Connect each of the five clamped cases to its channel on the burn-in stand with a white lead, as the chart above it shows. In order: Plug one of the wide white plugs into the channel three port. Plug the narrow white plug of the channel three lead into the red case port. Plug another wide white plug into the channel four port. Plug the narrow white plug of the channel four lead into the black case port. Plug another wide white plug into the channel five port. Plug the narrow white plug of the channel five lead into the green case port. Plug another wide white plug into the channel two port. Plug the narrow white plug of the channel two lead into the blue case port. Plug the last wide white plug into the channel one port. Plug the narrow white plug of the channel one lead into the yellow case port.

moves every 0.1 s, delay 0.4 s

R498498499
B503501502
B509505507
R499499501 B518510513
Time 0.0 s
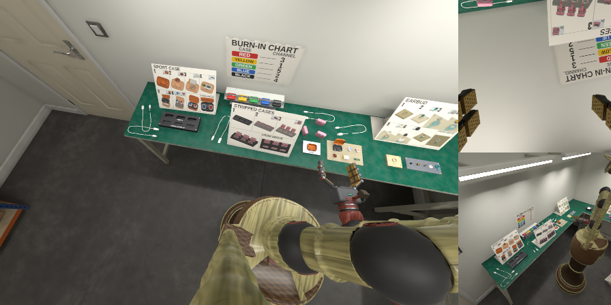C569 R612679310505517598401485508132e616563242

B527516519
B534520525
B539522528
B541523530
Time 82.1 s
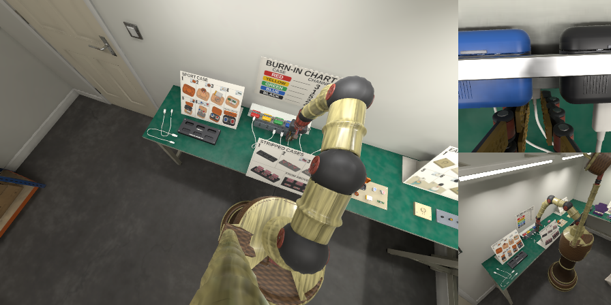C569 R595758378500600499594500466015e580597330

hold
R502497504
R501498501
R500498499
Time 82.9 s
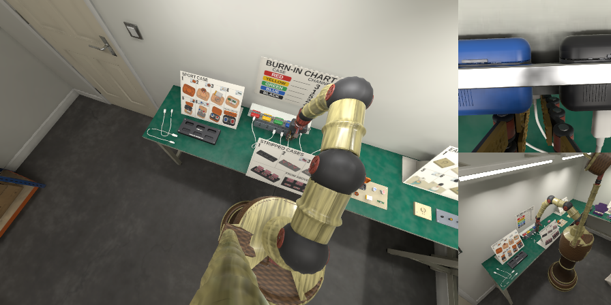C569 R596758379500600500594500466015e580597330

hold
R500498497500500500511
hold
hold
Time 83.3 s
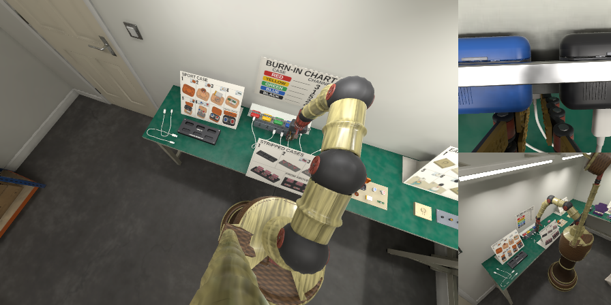C569 R595758378500600500594500466015e580596329

hold
hold
hold
R499492498
R498480495
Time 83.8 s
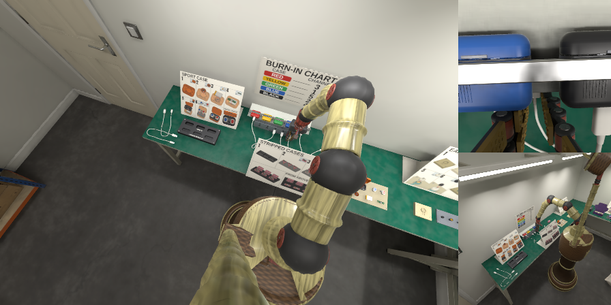C569 R595758378500600500594500466023e580596329

R493467491502501499500
R484460485506503498500
R490455480507509498500
R510450478506518499500
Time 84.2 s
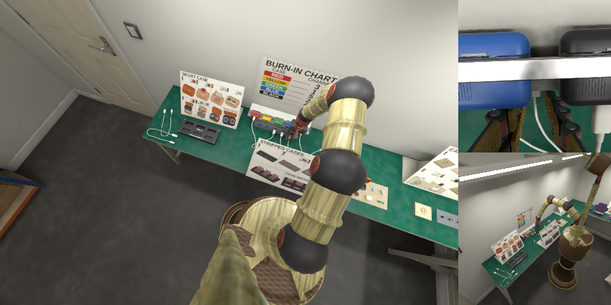C569 R595755377500600500594500466026e579593328

R537455480504525501524
R555467482501529502500
R565484484498529503500
R569497488497528503500
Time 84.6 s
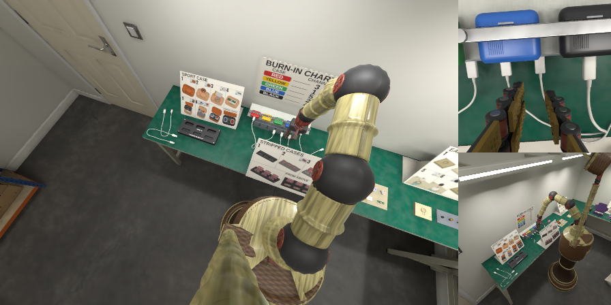C569 R593738371504600509589501454026e577575319

R568509489496526503500
R567516490496524502500
R563522490496521502500
R558526491497519501500
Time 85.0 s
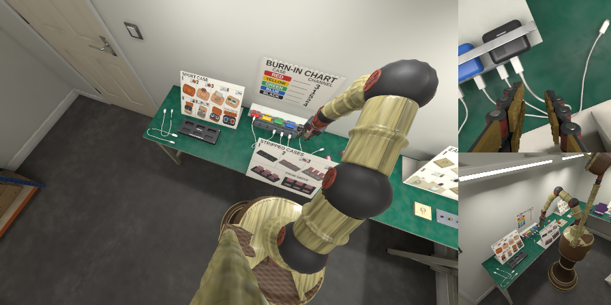C569 R616730365503600507564504423030e589571312

R543528493498514501500
R524527496499508500500
R508520498
R500509499500501498500
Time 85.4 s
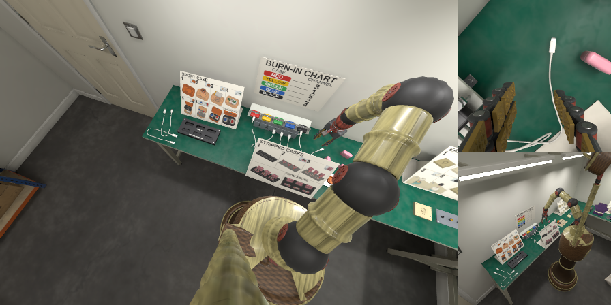C569 R641739362500600501538501407050e605584311

R499500500
hold
hold
hold
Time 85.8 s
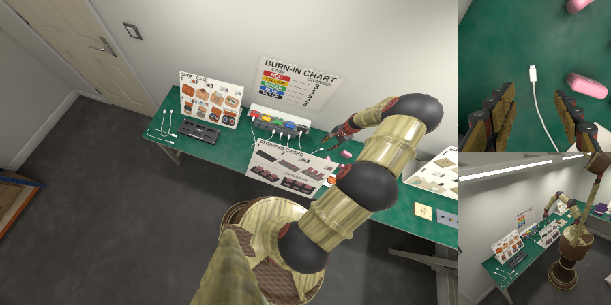C569 R648747361499600500531500405050e609592311

hold
R498499500
R497498500
R497498500
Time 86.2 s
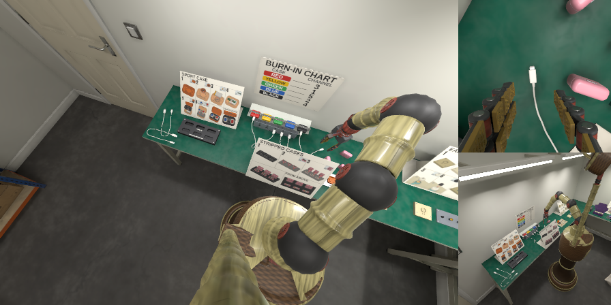C569 R648747361500600500531500405050e610592312

hold
hold
hold
R498511499500499500473
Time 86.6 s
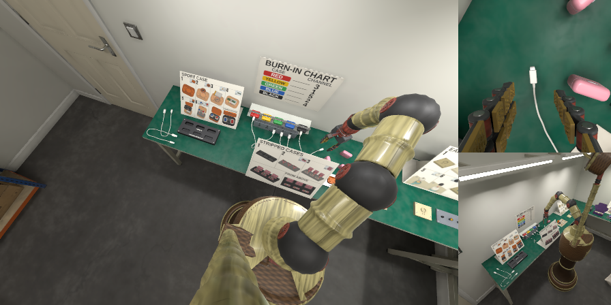C569 R648747361500600500531500405050e609592312

R497524499500498500500
R496533498500497500500
R498530500
R498524499
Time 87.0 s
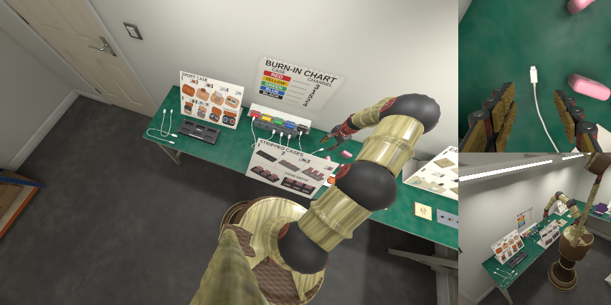C569 R648748362500600500531500405050e610593312

R498517499500499500500
R498512499
R498511499
R498507499
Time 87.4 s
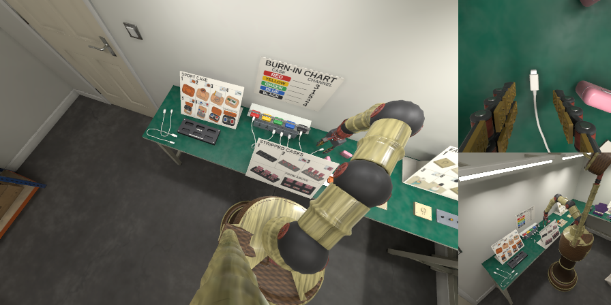C569 R647761361500600500533500406041e611604314

R499502500
R499502499500500500477
hold
hold
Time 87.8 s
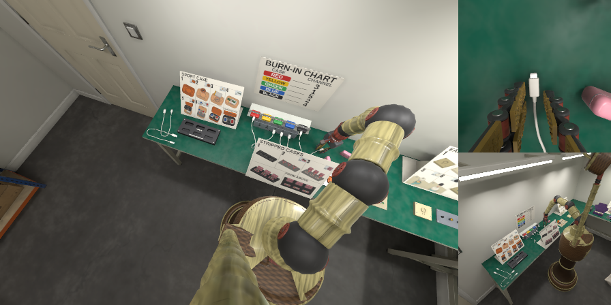C569 R647766361500600500534500406023e612608316

hold
hold
hold
hold
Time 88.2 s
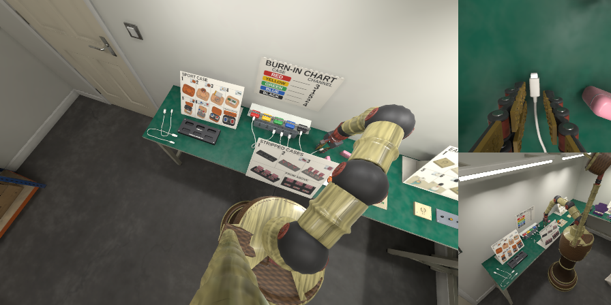C569 R647766362500600500534500406019e612608316

hold
hold
hold
R498487498
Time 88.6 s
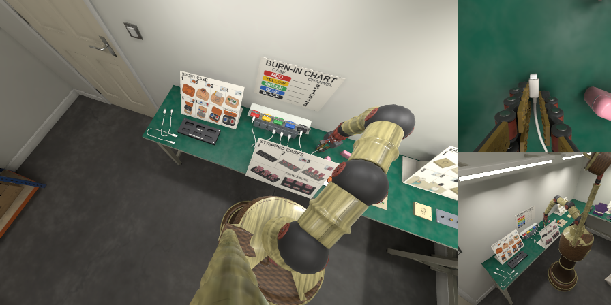C569 R647766362500600500535500406011e612608316

R495472498501500499500
R483459500504498497500
R466456500506496495500
R451457501509494494500
R444459503510492493500
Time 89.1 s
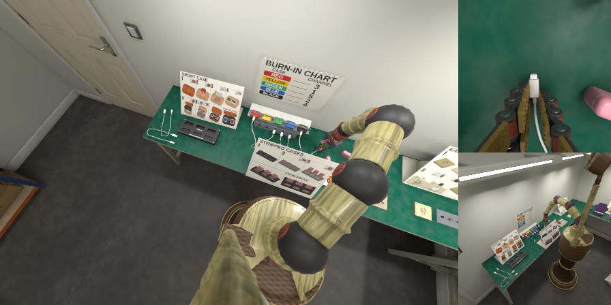C569 R646764361500600500534500406011e611603314

R442462504509488494500
R442464506507484495500
R443465509503478496500
R441468512499473497500
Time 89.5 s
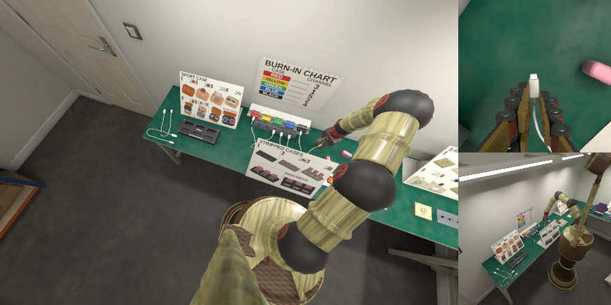C569 R632747362507599511540507409011e598582312

R440475518495471498500
R438484523492472500500
R438494528489476502500
R440500531488479504500
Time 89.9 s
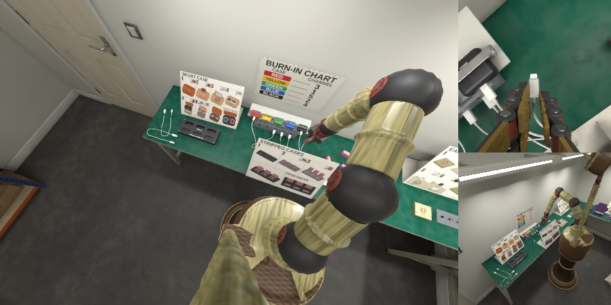C569 R609733365511597522563510423011e582568310

R446506529488483504500
R455510525490486503500
R472517516493491502500
R487523508497495502500
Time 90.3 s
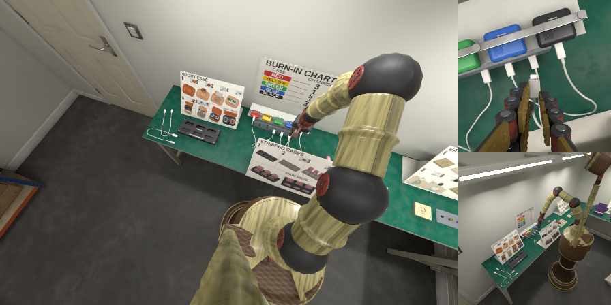C569 R585727374505599513586502449011e567568317

R499520506
R504511508
R504503506
R501500502
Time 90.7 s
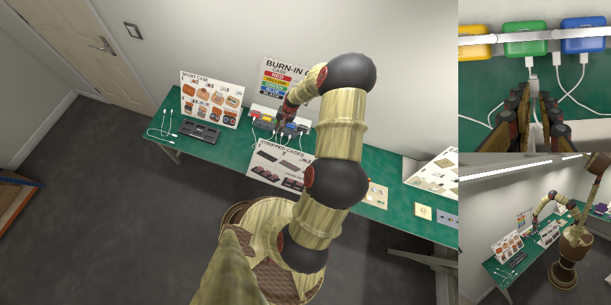C569 R569733382501600500594499465011e561577324

hold
hold
hold
hold
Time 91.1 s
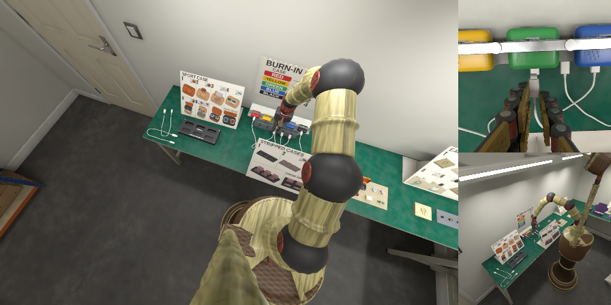C569 R569738385500600500594500466011e561581327

hold
R502498498
hold
R502498498
hold
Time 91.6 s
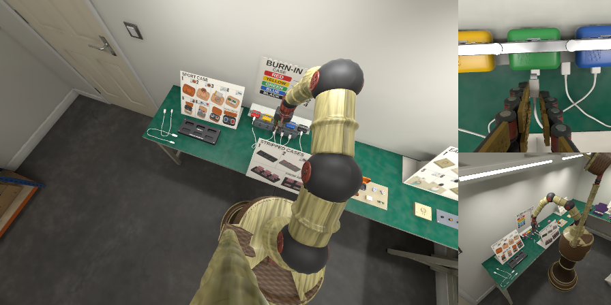C569 R569738385500600500594500466011e561581327

hold
hold
R501498500
R501498502
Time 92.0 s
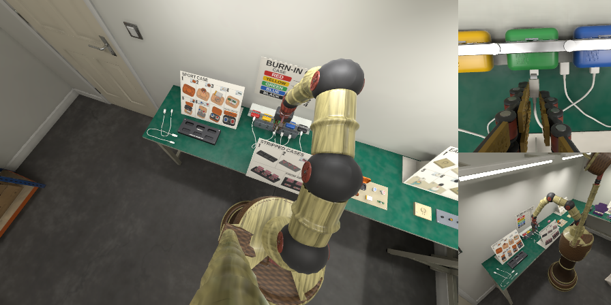C569 R570738385500600500594500466011e562581327

R502498504
R502498504
R502498503
R503497504
R503497505
R504497507
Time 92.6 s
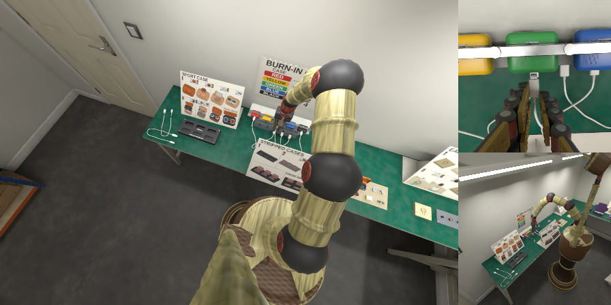C569 R570738386500600500594500466011e562581327

R504496508
R504496509
R505496511502500499500
R505495511
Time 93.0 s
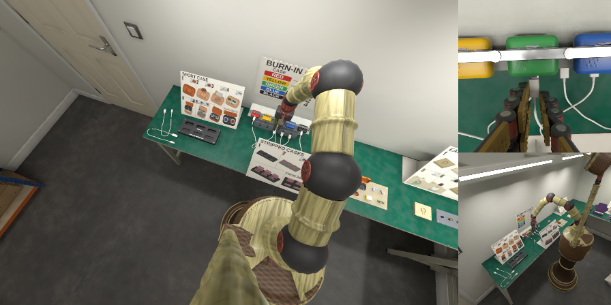C569 R571738388499600499594500466011e563582329

R504495509
R504495508
R503496505
R501497501
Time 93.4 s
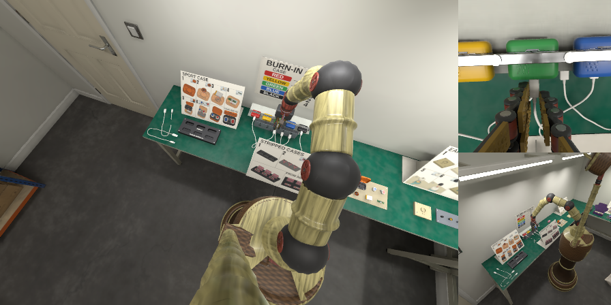C569 R571738389499600498594500466011e563584330

R500498499
R500498497
R500498497
hold
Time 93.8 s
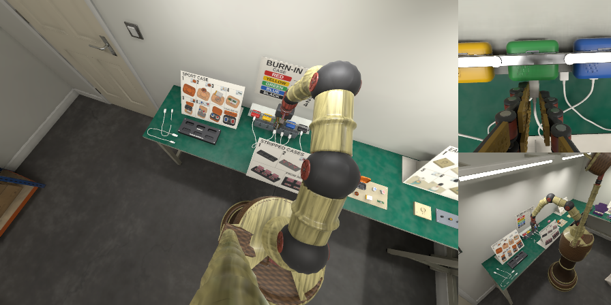C569 R571738389499600498594500466011e563583329

hold
hold
R500498497500500500511
hold
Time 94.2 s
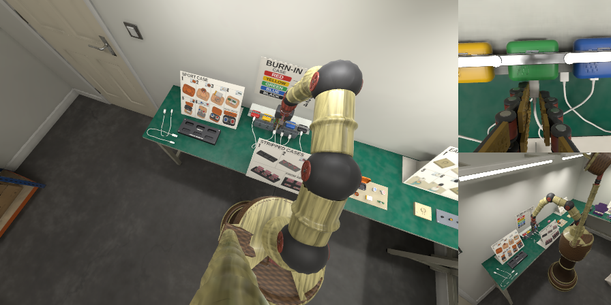C569 R571738388500600500594500466011e562582327

hold
hold
hold
hold
R501496499
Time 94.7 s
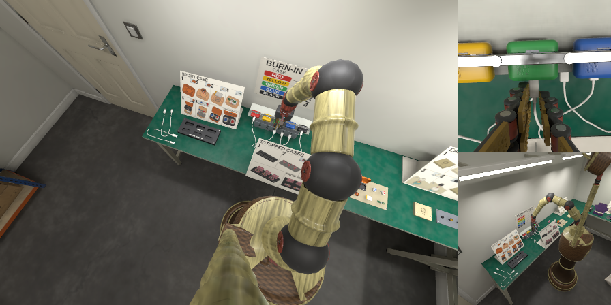C569 R570738388500600500594500466012e562582327

R500486497500501500500
R498476494501502500500
R492473492505509500500
R487477491509516500500
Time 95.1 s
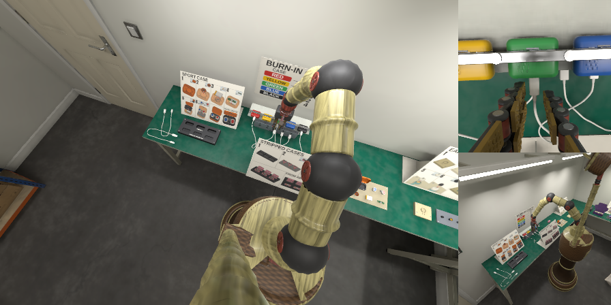C569 R570738388500600500594500466022e562582328

R482480492513523501500
R480481493515526502500
R480483492516527504500
R482484492515524505500
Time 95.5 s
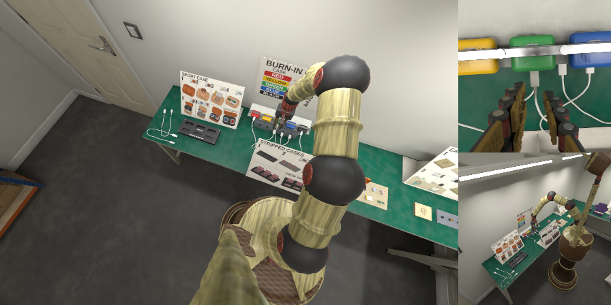C569 R568730385500600504591502458022e559572321

R486487494511519505500
R491491496508513504500
R496495498504507503500
hold
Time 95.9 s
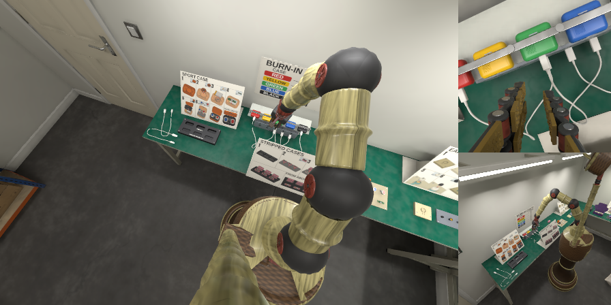C569 R560723383502596527567519429022e555563314

hold
hold
hold
hold
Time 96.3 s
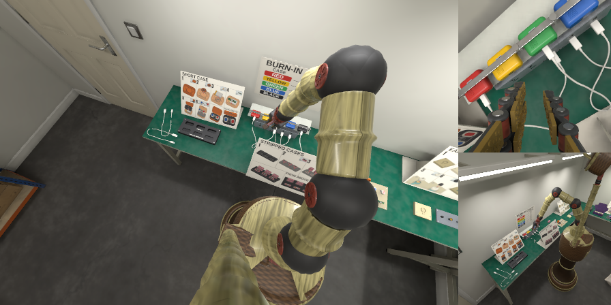C569 R558721382503594534557526422022e553561312

R500498498
R500498498
hold
hold
hold
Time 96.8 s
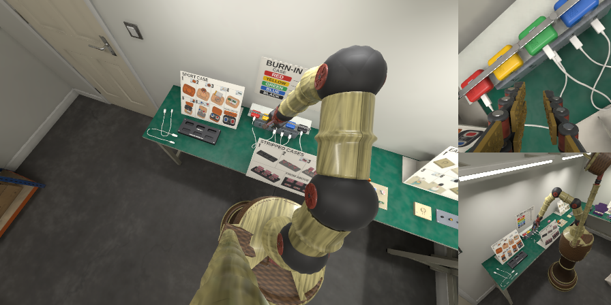C569 R557720382503594534557526422022e553561312

hold
B500504500
B500511500
B500519500
R498499499 B500526500
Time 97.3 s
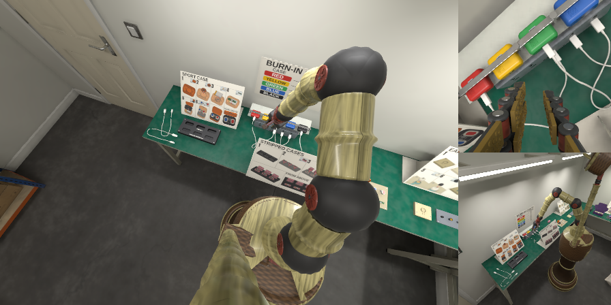C569 R557720382502594533557526422022e553561311

B499534500
B499541500
B499547500
B499552500
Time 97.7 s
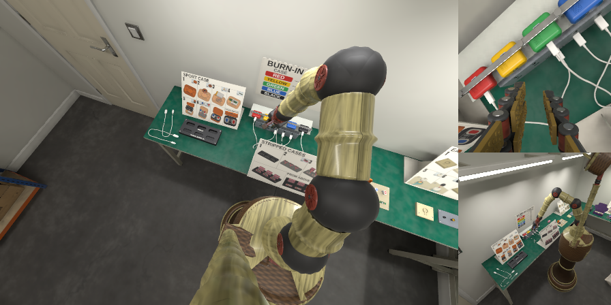C569 R556720382502594534557526422022e550561312

B499557501
B499561501
B499563500
B499564500
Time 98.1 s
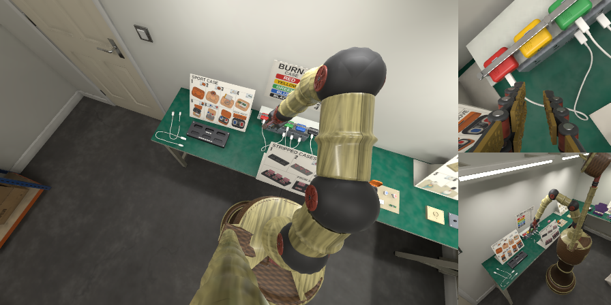C569 R557720382502594534557526422022e549561312

B499564500
B499564501
B499562500
B499559500
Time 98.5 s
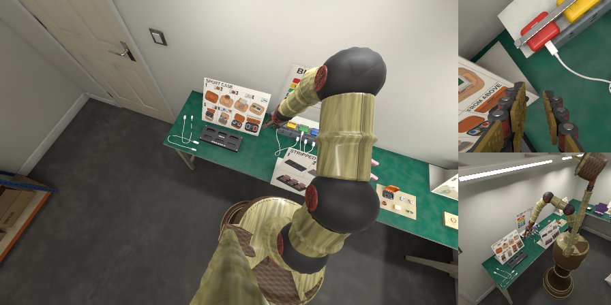C569 R557721382502594533557526422022e550561312

B500555500
B500551501
B499546500
B499539500
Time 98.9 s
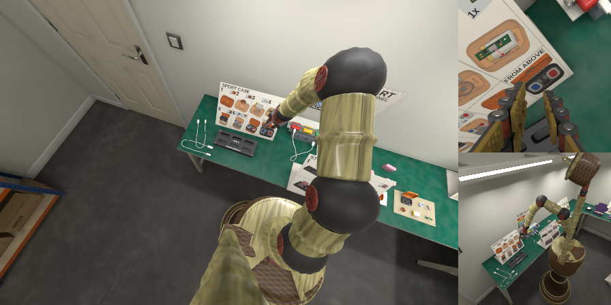C569 R557720382502594534557526422022e551561312

B499532500
B500524500
B500516500
B500508500
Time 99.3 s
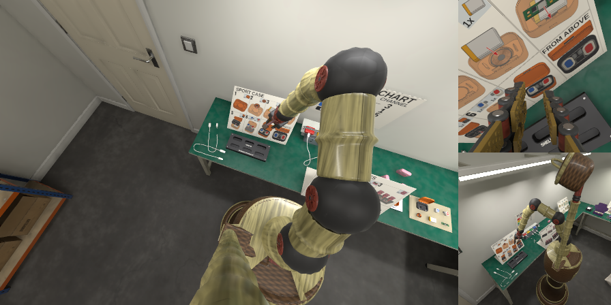C569 R558720382503594533557526422022e552561311

hold
hold
hold
hold
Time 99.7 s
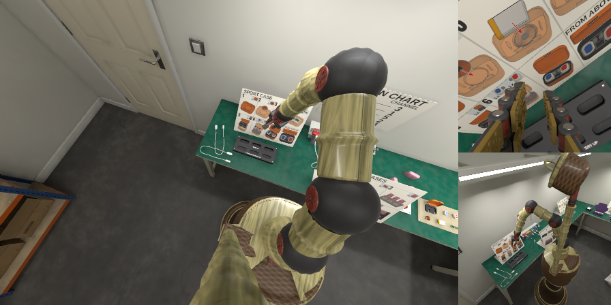C569 R558720382503594533557526422022e554561310

hold
hold
hold
hold
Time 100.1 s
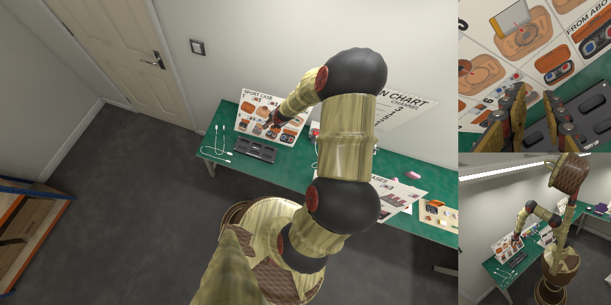C569 R557720382502594534557526422022e552561311

R489503493496501501500
R475508488492503503500
R459514482489508504500
R450516478489514505500
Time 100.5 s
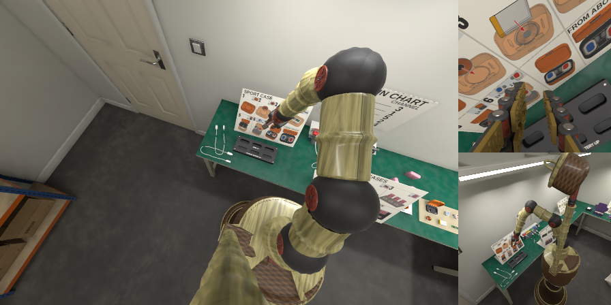C569 R557721382502594533557526422022e553561311

R444518473492521507500
R443518470496526508500
R443517469497529507500
R442515471496529506516
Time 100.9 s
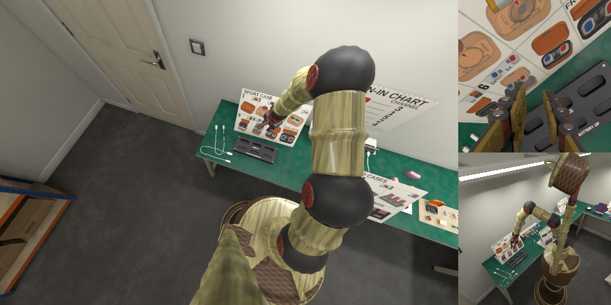C569 R545725377500597523550519416022e544564314

R440514473494527504500
R440513475492525502500
R445516476492522501500
R452518480494519500500
